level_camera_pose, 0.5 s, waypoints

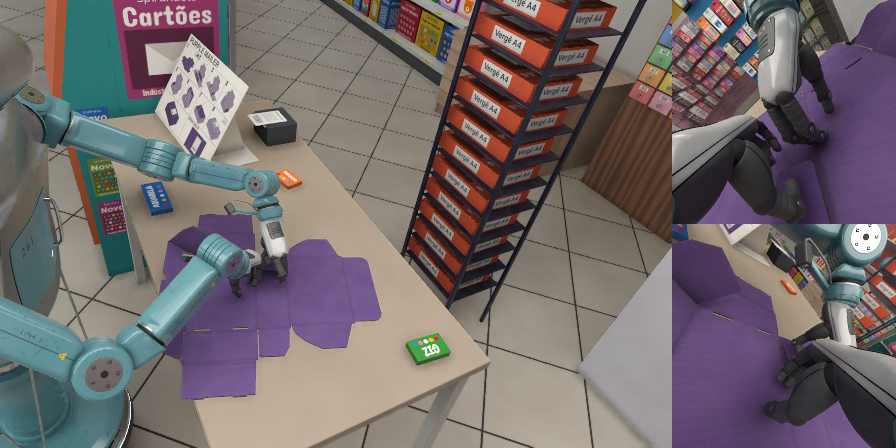R -104 879 786, 0 100 0, 46 -1 89, 31, tips 15 23 125, 21 69 126, 4 69 126. L -41 884 840, 5 99 -9, -48 10 87, 29, tips 16 -16 107, 16 -77 108, 6 -44 74. Base. Camera 897, 8 64 76, 99 -13 0
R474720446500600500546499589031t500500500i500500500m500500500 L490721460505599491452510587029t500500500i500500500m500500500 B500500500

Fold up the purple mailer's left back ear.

R474724446500600500546500589016t501512498i501500500 L488707470506599489453513587029
